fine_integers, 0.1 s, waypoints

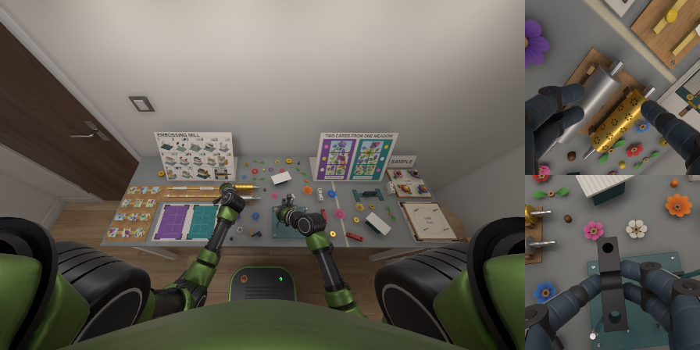R 416 -104 164, 59 -4 -81, -4 -100 2, 13, tips 0 -16 144, 12 14 146, -12 14 146. L 516 166 92, 33 4 -94, 78 56 29, 51, tips 0 35 145, 12 -33 146, -12 -33 146. Base. Head 0 57. Camera 100 0 938, 54 0 -84, 0 -100 0
41643,-10360,16352,29569,-478,9650,1276,0,-1594,14414,1152,1384,14616,-1151,1399,14590,51587,16613,9181,13327,25238,2774,5126,0,3497,14549,1152,-3337,14626,-1151,-3340,14626,0,0,0,-1,10002

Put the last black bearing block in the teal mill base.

39310,-7767,16412,29658,-422,9711,57,0,-336,13942,1151,344,14201,-1151,446,14182,53284,12468,7566,20616,20931,2723,5132,0,3523,14552,1151,-3374,14631,-1152,-3374,14631,-34,42,0,-56,10003
